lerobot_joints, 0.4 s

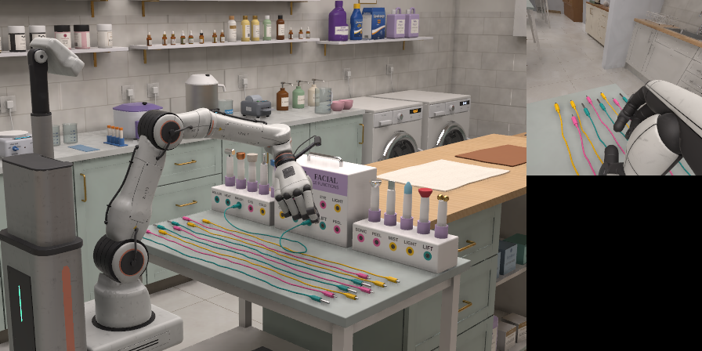R joints 7 16 89 -79 110 111, 570 -250 135, 23 -34 -91, -76 -65 5, 13, tips 24 42 155, 25 92 157, 9 62 105, -14 57 94, -30 56 84. Torso joints 309. Base. Camera -1011 -1597 746, 69 69 -22, 70 -71 0
{"j1.pos": 6.6, "j2.pos": 16.0, "j3.pos": 89.1, "j4.pos": -78.9, "j5.pos": 109.8, "j6.pos": 110.8, "grip.pos": 10, "thumb_x.pos": 24.1, "thumb_y.pos": 42.2, "thumb_z.pos": 154.7, "index_x.pos": 24.6, "index_y.pos": 91.7, "index_z.pos": 156.8, "middle_x.pos": 9.2, "middle_y.pos": 61.9, "middle_z.pos": 104.9, "ring_x.pos": -14.0, "ring_y.pos": 57.1, "ring_z.pos": 93.8, "little_x.pos": -30.4, "little_y.pos": 55.5, "little_z.pos": 84.4, "t1.pos": 308.8, "forward.pos": 0.0, "left.pos": 0.0, "turn_left.pos": 0.0}

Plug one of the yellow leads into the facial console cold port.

{"j1.pos": 15.4, "j2.pos": 28.3, "j3.pos": 75.2, "j4.pos": -81.2, "j5.pos": 111.2, "j6.pos": 109.0, "grip.pos": 10, "thumb_x.pos": 24.2, "thumb_y.pos": 41.8, "thumb_z.pos": 154.8, "index_x.pos": 24.6, "index_y.pos": 91.6, "index_z.pos": 156.7, "middle_x.pos": 9.2, "middle_y.pos": 61.9, "middle_z.pos": 104.3, "ring_x.pos": -14.1, "ring_y.pos": 57.6, "ring_z.pos": 92.9, "little_x.pos": -29.7, "little_y.pos": 55.6, "little_z.pos": 84.0, "t1.pos": 308.7, "forward.pos": 0.1, "left.pos": 0.0, "turn_left.pos": 0.0}
